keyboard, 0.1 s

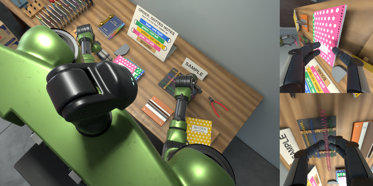R 247 1229 474, -1 100 1, -67 0 -74, 8, tips 0 -13 145, 12 12 146, -12 12 146. L -204 1245 662, 61 64 -47, -51 77 39, 30, tips 0 24 146, 12 -23 146, -12 -23 147. Base. Camera 1336, -1 94 35, 100 1 0

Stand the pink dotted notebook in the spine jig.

R> x8
